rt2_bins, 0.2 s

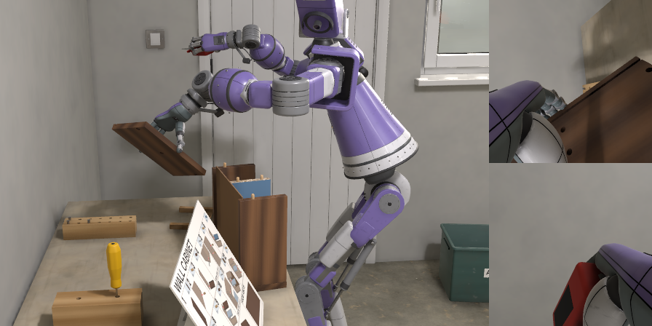R 558 -326 452, 67 -65 -34, 73 66 17, 33, tips -4 21 121, 21 65 124, 3 74 126, -16 67 122. L 502 417 278, 18 65 -74, -89 43 17, 96, tips 16 20 119, 22 -111 121, 4 -110 124, -12 -110 120. Base. Camera -20 2154 791, 16 -94 -29, -99 -16 -1

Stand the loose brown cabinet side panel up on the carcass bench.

0 128 128 128 128 128 128 208 128 128 128 128 128 128 128 128 128 128 128 128 128 128 128 128 128 128 0 128 128 128 128 128 128 128 128 128 128 128 128 126 116 128
